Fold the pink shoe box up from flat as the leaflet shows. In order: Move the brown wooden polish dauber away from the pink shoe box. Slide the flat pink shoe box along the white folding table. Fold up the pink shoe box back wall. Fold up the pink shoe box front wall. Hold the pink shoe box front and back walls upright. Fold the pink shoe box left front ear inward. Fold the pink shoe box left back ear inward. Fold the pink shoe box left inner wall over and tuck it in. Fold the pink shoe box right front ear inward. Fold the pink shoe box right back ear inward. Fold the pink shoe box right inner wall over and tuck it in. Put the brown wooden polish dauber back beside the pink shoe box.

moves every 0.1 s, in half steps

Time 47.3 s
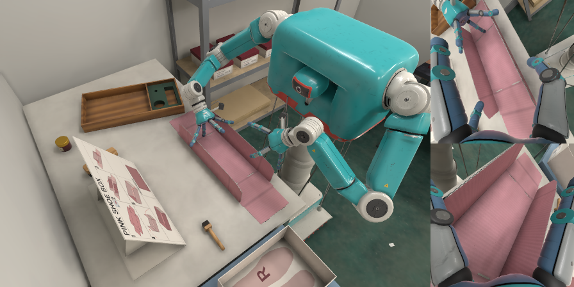C549 R498712444543569442419502441126t500395599i604500600m500605599r395500599e504676541 L540690415450577538566506575104t500559623i596500608m500442623r404500608e617686353

L488520570512508492500t500495500m500512500
Rm500504493r495500492 L491556534506500496500t500495500m500513500
Rm500504493 L484552498502496500500t500494500m500513498
Rm500504493 L471524475502492500500t500493500m500512494
Rm500505492 L463506463502490500500t500492500m500513490
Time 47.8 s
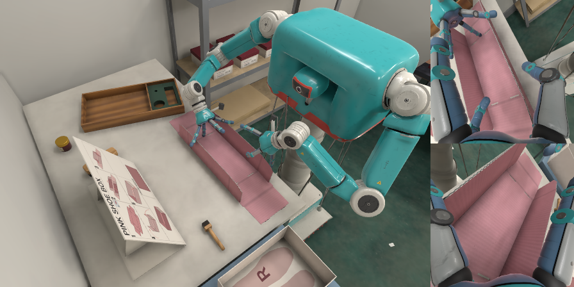C549 R498712444544569442419502441126t500395599i604500600m500605599r395500599e504676541 L534700419451577541564500577075t500549623i596500608m500461619r404500608e615689359

Rm500505492 L461500459500492500500t500492500m500513491
Rt500499499m500505492 L441500473498494500500t500492497m500512494
Rt500500499m500505492r495500492 L414500496t500491494m500510497
Rt500500499m500505492r495500492 L413498530t500490491m500503499
Rt500500499m500505492 L429496564t500488491m500503500
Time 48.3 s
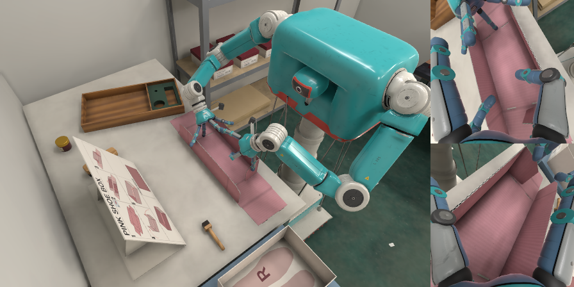C549 R498712444543569442419502442126t500398602i604500600m500605599r395500599e504676541 L515700419450577539562500579046t500534616i596500608m500475611r403500607e603685362

Rt500498497m500505492 L462496577t500489494m500502500
Rm500505492 L492498572t500492497
Rt500496495m500505492 L509498552t500494499
Rm500505492r495500492 L511496528t500504501i500500501m500506497
Rt500497496m500505492r495500492 L502486496t500503501m500501500r500500501
